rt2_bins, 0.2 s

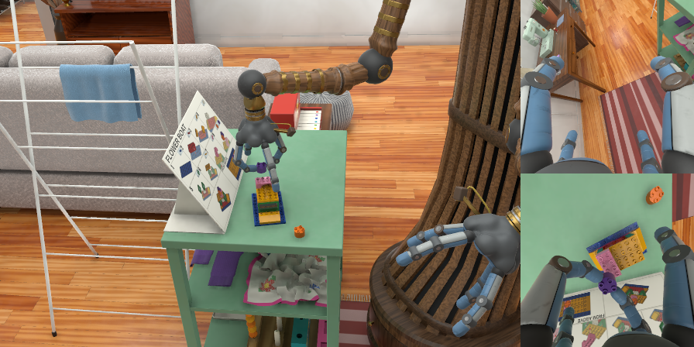R 616 -252 885, 0 5 -100, 100 -7 -1, 27, tips 0 -24 162, 116 0 177, 0 23 162, -119 0 176. L 589 491 1042, 71 -27 -65, -29 -95 8, 195, tips 0 110 179, 110 0 179, 0 -110 179, -110 0 179. Base. Camera 1195 1073 1869, -33 -75 -57, -90 44 -7

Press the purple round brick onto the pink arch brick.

0 132 133 122 127 128 134 239 128 128 128 128 128 128 128 128 128 131 128 129 128 128 128 128 128 128 0 128 128 128 128 128 128 128 128 128 128 128 128 128 128 128
